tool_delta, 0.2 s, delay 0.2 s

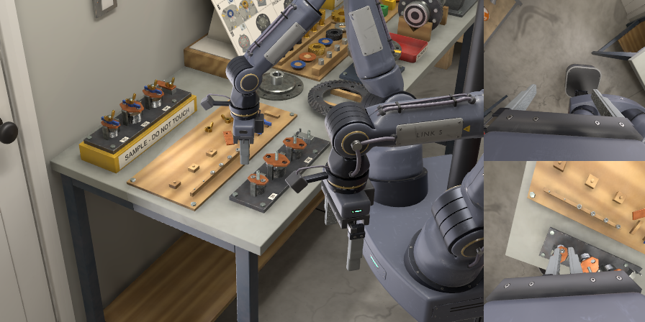R -9 1105 1583, 0 100 0, 5 0 100, 15. L 156 901 1039, 0 100 0, -21 0 98, 110. Base. Camera 1210, -1 58 82, 100 1 0

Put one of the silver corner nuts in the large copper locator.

R571540526500500500504 L501500500 B500500500
